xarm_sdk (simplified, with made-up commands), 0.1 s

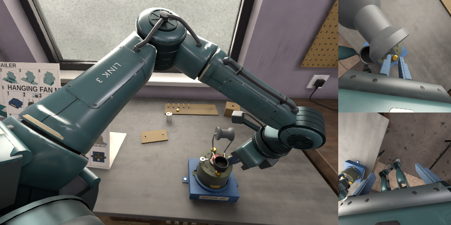R 350 -261 284, 1 0 -100, -37 -93 0, 110. L 428 39 148, 16 37 -91, 93 -37 1, 21. Base. Camera 101 48 526, 66 44 -61, 55 -83 0
right.set_servo_cartesian([350.3, -261.1, 284.2, -179.9, -0.3, -22.0])
right.set_gripper_position(850)
left.set_servo_cartesian([428.2, 38.6, 148.3, 179.5, -24.0, 68.4])
left.set_gripper_position(159)
base.move(0.0, 0.0, 0.0)

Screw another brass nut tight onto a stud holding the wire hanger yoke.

right.set_servo_cartesian([350.9, -261.3, 284.0, -179.9, -0.3, -22.0])
left.set_servo_cartesian([431.9, 38.0, 148.4, 179.9, -23.6, 95.3])
left.set_gripper_position(228)
base.move(0.0, -0.1, 0.0)
